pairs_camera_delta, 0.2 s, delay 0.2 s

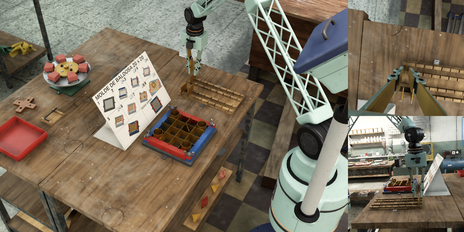R 106 -253 2204, 0 73 68, 86 35 -38, 20. Base. Camera 1403, 0 -73 -68

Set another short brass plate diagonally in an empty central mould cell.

position x=-1 y=+15 z=+13 rotation rx=+0.1 ry=-0.1 rz=+0.0 | base forward=+0 left=+0 turn_left=+0.0
